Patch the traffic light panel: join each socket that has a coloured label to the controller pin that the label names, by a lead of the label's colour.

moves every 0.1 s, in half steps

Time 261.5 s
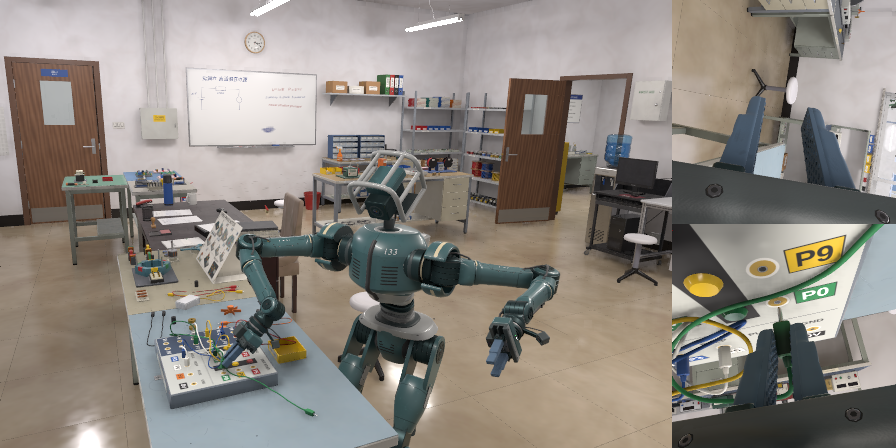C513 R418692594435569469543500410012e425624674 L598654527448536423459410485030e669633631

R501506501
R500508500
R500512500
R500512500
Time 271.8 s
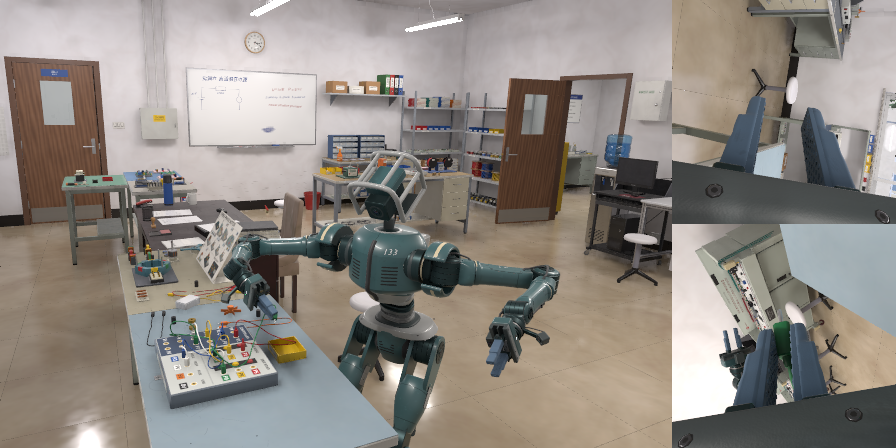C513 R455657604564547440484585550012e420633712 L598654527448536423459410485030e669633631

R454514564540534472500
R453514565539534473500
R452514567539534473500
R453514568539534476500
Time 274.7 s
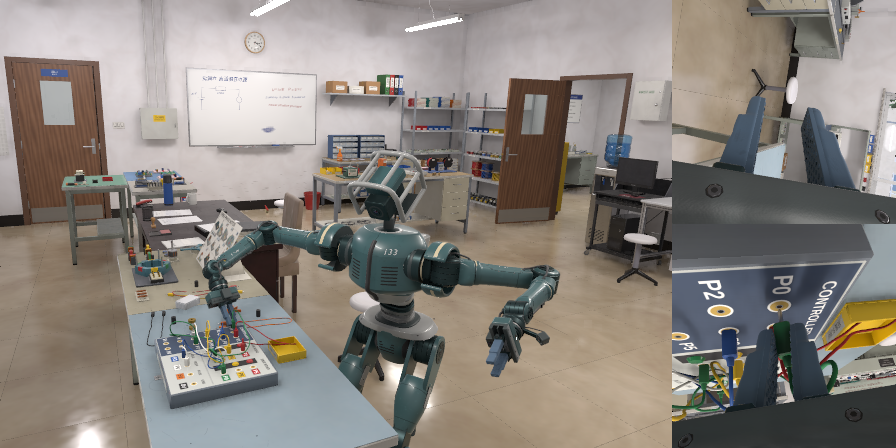C513 R411693665542576451576500565012e433629747 L598654527448536423459410485030e669633631

R500508500
R500510500
R500512500
hold
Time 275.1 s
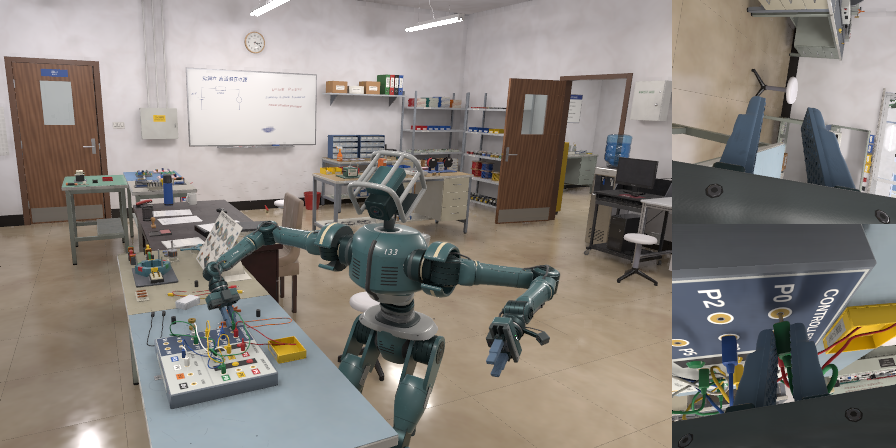C513 R411695665542576451576500565012e433629747 L598654527448536423459410485030e669633631

hold
R500506500
hold
R500508500
R500512500
R500518500
R503520500
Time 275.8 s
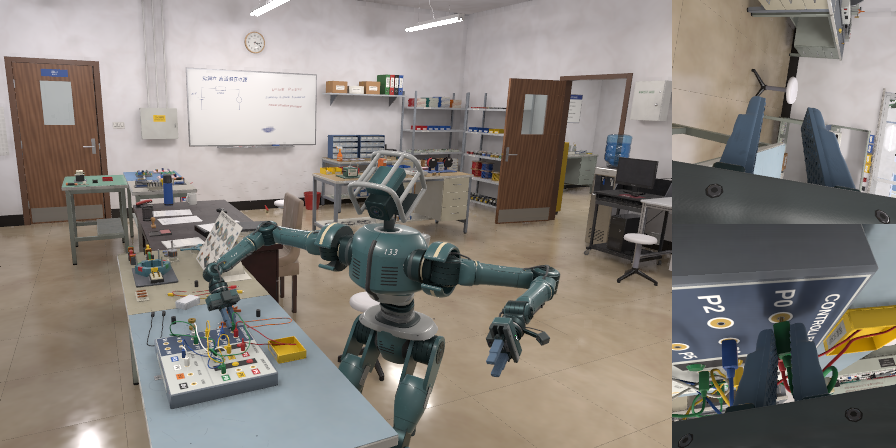C513 R411696665543576451576500565012e432629747 L598654527448536423459410485030e669633631

R503522500
R503526500
R503530500
R503528500
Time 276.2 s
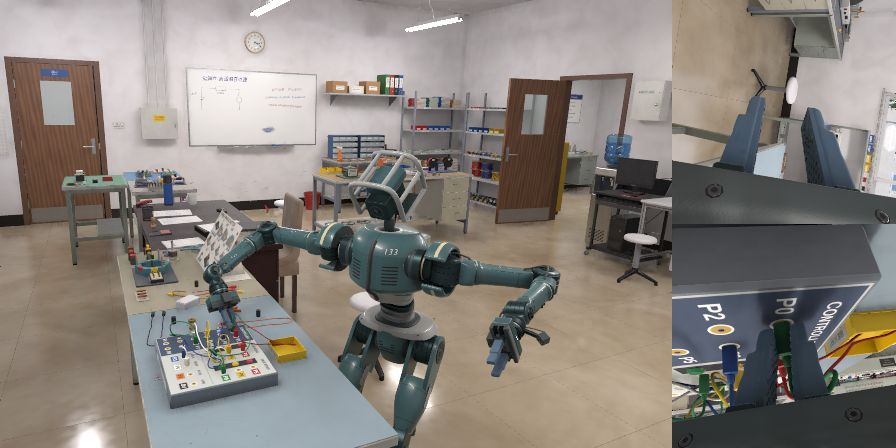C513 R411697665542576450576501565012e432629746 L598654527448536423459410485030e669633631

hold
hold
hold
R501516501
R500506500
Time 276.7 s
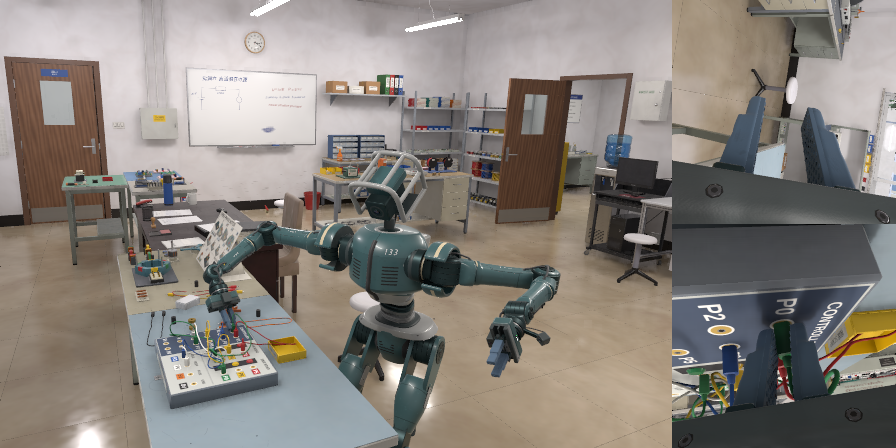C513 R411697665542576450576500565012e432629746 L598654527448536423459410485030e669633631

R500500500
R501496499
hold
R500494500
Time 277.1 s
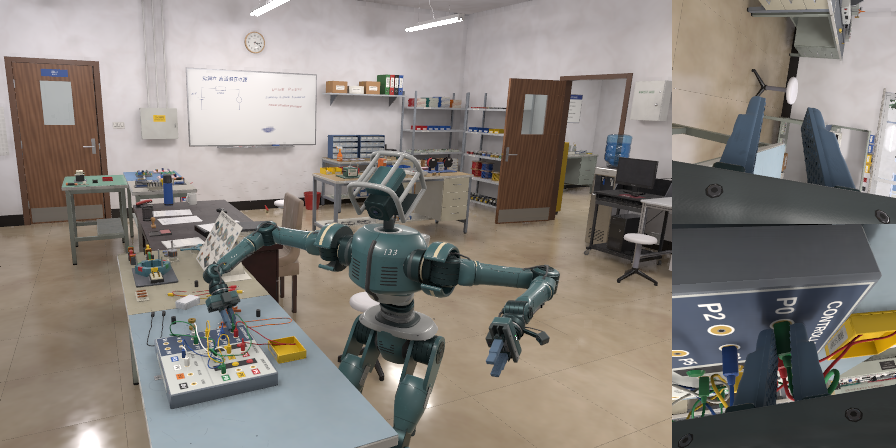C513 R411697665542577452576500565012e432629746 L597654527448536423459410485030e669633631

hold
hold
R500500500500500500500
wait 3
R500500500500500500510
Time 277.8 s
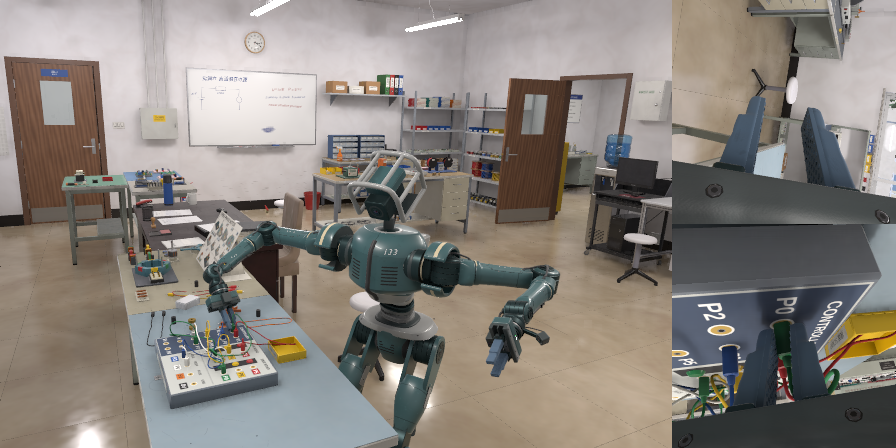C513 R411697665542577452576500565012e432629746 L597654527448536423459410485030e669633631

R500500500500500500509
R501500501
hold
R497494503
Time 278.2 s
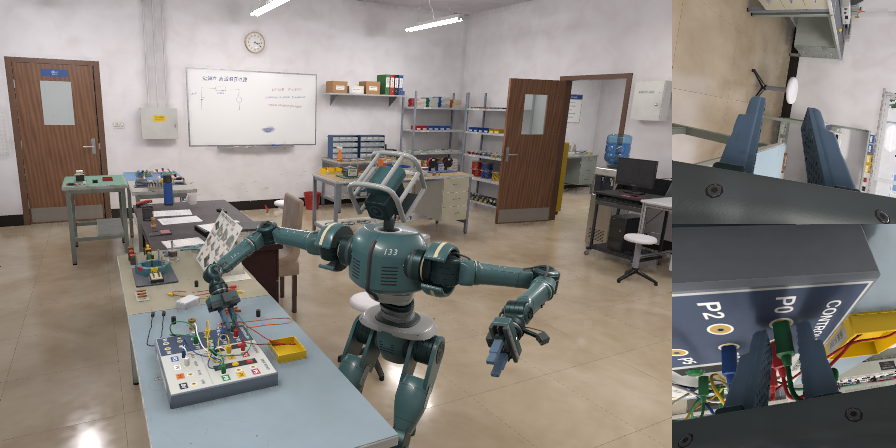C513 R411697665542577452576500565021e432629746 L598654527448536423459410485030e669633631

R489476512499500499500
R482452522
R480426525499496499500
R481410523500488497500
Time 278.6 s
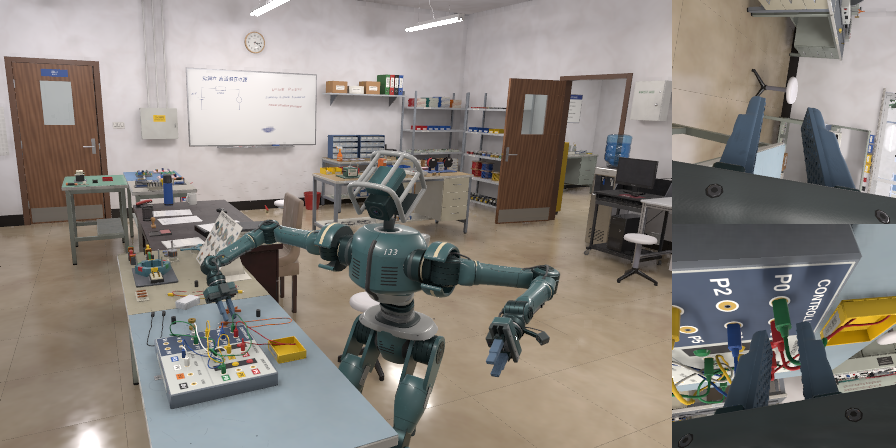C513 R408687669543576451575500566021e434628749 L598654527448536423459410485030e669633631

R485408519501476493500
R489414512503470491500
R493422507504470493500
R496436507504476496500
